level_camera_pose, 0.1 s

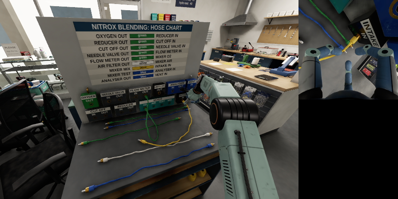R 307 462 722, -8 87 49, 77 -26 59, 36, tips 0 -26 133, 23 13 133, -22 13 133. Base. Head -17 32. Camera 562, 0 53 85, 100 0 0
R577616431492587549577474559036t500500500i500500500m500500500 B500500500 E500500

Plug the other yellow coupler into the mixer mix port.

R577610427491587549576474559036t500499500i499500499
